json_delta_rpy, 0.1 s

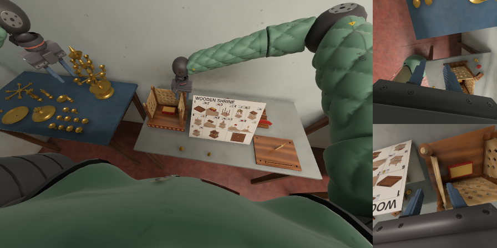R 650 124 1019, 0 0 -100, 0 100 0, 53. L 498 606 1232, 0 0 -100, 93 -38 1, 40. Base. Head 9 59. Camera 129 19 1591, 51 8 -86, 16 -99 0

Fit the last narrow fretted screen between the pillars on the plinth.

{"right": {"position": {"x": 0.0, "y": -0.2, "z": -5.2}}}
